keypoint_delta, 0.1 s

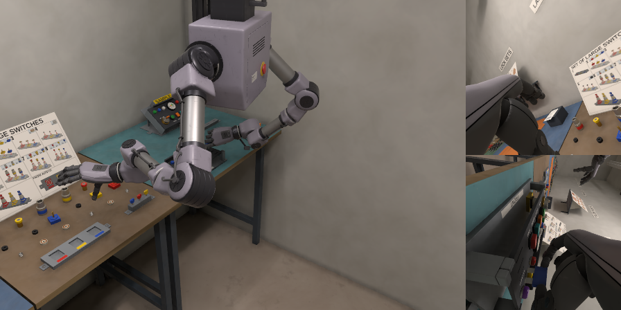R -110 899 1692, -72 47 51, -64 -17 -75, 14, tips 15 26 109, 22 65 109, 5 45 63, -12 43 56, -28 40 51. L -482 754 1115, -64 77 1, 77 64 -1, 96, tips 15 12 123, 26 -105 124, 5 -106 125, -16 -106 122, -40 -102 103. Base. Camera 981, 1 49 87, 100 -1 0

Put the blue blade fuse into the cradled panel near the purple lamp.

R500501501491500487509505508t501505499i499494498m500500500r500499501l500500500 L500500500 B500500500
